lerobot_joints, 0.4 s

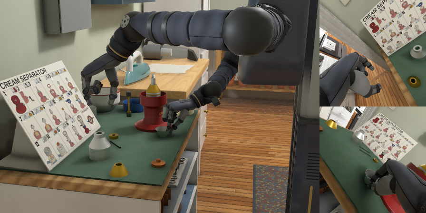R joints 23 49 -81 129 -30 -55 77, 384 -71 30, 37 18 -91, 82 40 41, 0, tips 15 40 125, 17 51 126, 7 43 71, -10 41 63, -21 40 56. L joints 121 83 -120 121 69 -59 43, 498 360 248, 0 0 -100, -100 3 0, 26, tips 15 -19 124, 15 -76 126, 6 -43 74, -10 -40 66, -22 -39 60. Torso joints 709. Base. Camera 156 1319 517, 18 -95 -27, -98 -19 0
{"right_j1.pos": 22.7, "right_j2.pos": 49.2, "right_j3.pos": -81.2, "right_j4.pos": 129.0, "right_j5.pos": -30.2, "right_j6.pos": -55.3, "right_j7.pos": 76.9, "right_grip.pos": 0, "right_thumb_x.pos": 15.1, "right_thumb_y.pos": 40.1, "right_thumb_z.pos": 124.7, "right_index_x.pos": 16.8, "right_index_y.pos": 51.2, "right_index_z.pos": 125.5, "right_middle_x.pos": 6.7, "right_middle_y.pos": 43.3, "right_middle_z.pos": 71.3, "right_ring_x.pos": -9.9, "right_ring_y.pos": 40.7, "right_ring_z.pos": 62.7, "right_little_x.pos": -21.0, "right_little_y.pos": 39.5, "right_little_z.pos": 56.4, "left_j1.pos": 121.3, "left_j2.pos": 82.9, "left_j3.pos": -120.5, "left_j4.pos": 121.3, "left_j5.pos": 69.0, "left_j6.pos": -59.0, "left_j7.pos": 42.7, "left_grip.pos": 27, "left_thumb_x.pos": 15.4, "left_thumb_y.pos": -18.8, "left_thumb_z.pos": 124.0, "left_index_x.pos": 14.7, "left_index_y.pos": -75.5, "left_index_z.pos": 125.7, "left_middle_x.pos": 6.3, "left_middle_y.pos": -43.3, "left_middle_z.pos": 74.3, "left_ring_x.pos": -9.8, "left_ring_y.pos": -40.1, "left_ring_z.pos": 65.9, "left_little_x.pos": -21.6, "left_little_y.pos": -39.2, "left_little_z.pos": 59.8, "t1.pos": 708.7, "forward.pos": 0.0, "left.pos": 0.0, "turn_left.pos": 0.0}

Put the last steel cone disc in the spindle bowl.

{"right_j1.pos": 26.7, "right_j2.pos": 48.8, "right_j3.pos": -81.9, "right_j4.pos": 132.1, "right_j5.pos": -22.3, "right_j6.pos": -59.2, "right_j7.pos": 69.9, "right_grip.pos": 0, "right_thumb_x.pos": 16.0, "right_thumb_y.pos": 50.6, "right_thumb_z.pos": 121.6, "right_index_x.pos": 17.7, "right_index_y.pos": 44.9, "right_index_z.pos": 123.7, "right_middle_x.pos": 6.6, "right_middle_y.pos": 43.3, "right_middle_z.pos": 67.1, "right_ring_x.pos": -9.9, "right_ring_y.pos": 40.7, "right_ring_z.pos": 58.8, "right_little_x.pos": -20.9, "right_little_y.pos": 39.7, "right_little_z.pos": 53.9, "left_j1.pos": 121.3, "left_j2.pos": 82.9, "left_j3.pos": -120.5, "left_j4.pos": 121.3, "left_j5.pos": 69.1, "left_j6.pos": -59.0, "left_j7.pos": 42.7, "left_grip.pos": 26, "left_thumb_x.pos": 15.5, "left_thumb_y.pos": -18.7, "left_thumb_z.pos": 124.0, "left_index_x.pos": 14.5, "left_index_y.pos": -75.5, "left_index_z.pos": 125.7, "left_middle_x.pos": 6.3, "left_middle_y.pos": -43.5, "left_middle_z.pos": 74.6, "left_ring_x.pos": -9.8, "left_ring_y.pos": -40.1, "left_ring_z.pos": 66.0, "left_little_x.pos": -21.4, "left_little_y.pos": -39.2, "left_little_z.pos": 59.9, "t1.pos": 708.7, "forward.pos": 0.0, "left.pos": 0.0, "turn_left.pos": 0.0}
